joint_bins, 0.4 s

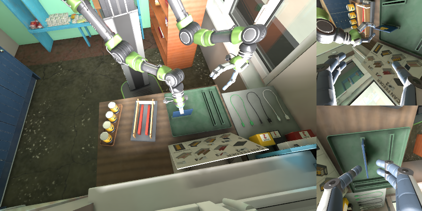R joints -32 36 64 -20 -69 -128, 649 126 958, -3 20 -98, -97 23 8, 33, tips 0 -26 146, 12 24 147, -12 25 147. L joints 23 38 84 22 -106 -110, 674 312 1139, 19 -80 -56, 34 59 -73, 109, tips 0 64 146, 12 -62 147, -12 -62 147. Torso joints 697. Base. Camera 956 -114 1734, -42 14 -90, 38 92 -4

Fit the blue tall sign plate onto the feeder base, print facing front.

127 134 108 126 142 133 67 128 128 128 128 128 128 128 128 128 128 128 128 128 128 128 221 128 128 128 128 128 128 128 128 128 128 128 128 128
